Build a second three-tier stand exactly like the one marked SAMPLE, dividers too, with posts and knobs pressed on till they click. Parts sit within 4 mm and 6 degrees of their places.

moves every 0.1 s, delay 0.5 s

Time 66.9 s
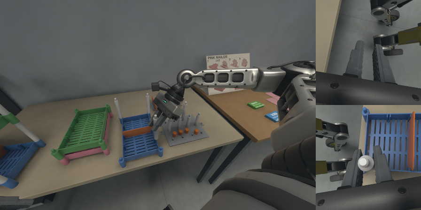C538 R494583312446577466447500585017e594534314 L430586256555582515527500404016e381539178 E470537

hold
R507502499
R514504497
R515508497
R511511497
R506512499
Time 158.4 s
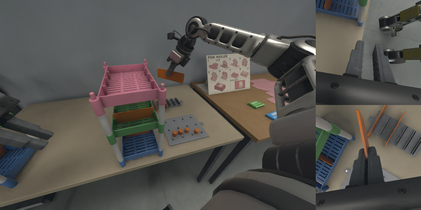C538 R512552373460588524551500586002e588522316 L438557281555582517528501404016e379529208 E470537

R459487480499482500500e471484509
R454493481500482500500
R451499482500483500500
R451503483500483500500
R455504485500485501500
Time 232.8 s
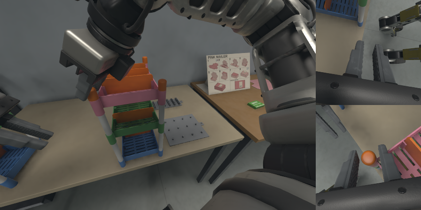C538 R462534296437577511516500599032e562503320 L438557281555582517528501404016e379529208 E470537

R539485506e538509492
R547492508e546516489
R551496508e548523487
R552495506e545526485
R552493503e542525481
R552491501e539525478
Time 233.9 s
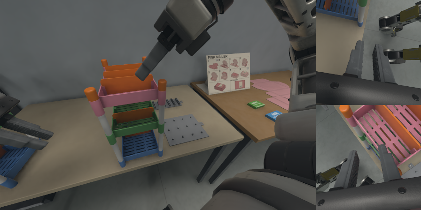C538 R495524300436576511517500599032e592515311 L438557281555582517528501404016e379529208 E470537

R530496503
R520498502
R510499501
hold
hold
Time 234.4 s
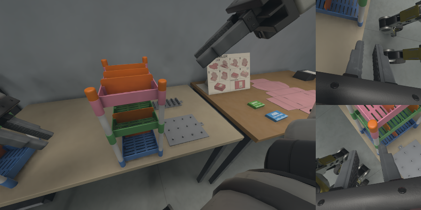C538 R523518301436576511516500599032e608528299 L438557281555582517528501404016e379529208 E470537

hold
hold
hold
hold
hold
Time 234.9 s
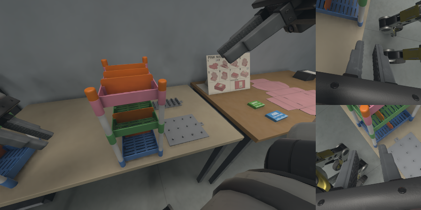C538 R533516302437577511516500599032e611532295 L438557281555582517528501404016e379529208 E470537

hold
hold
hold
hold
hold
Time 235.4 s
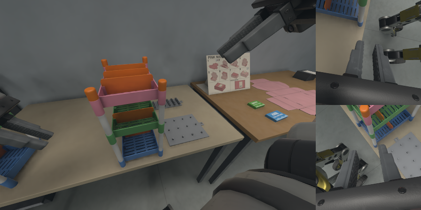C538 R533516302437577511517500599032e611532296 L438557281555582517528501404016e379529208 E470537

hold
hold
hold
hold
hold
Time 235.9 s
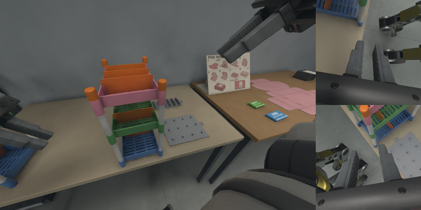C538 R533516302437577511517500599032e610532296 L438557281555582517528501404016e379529208 E470537

done
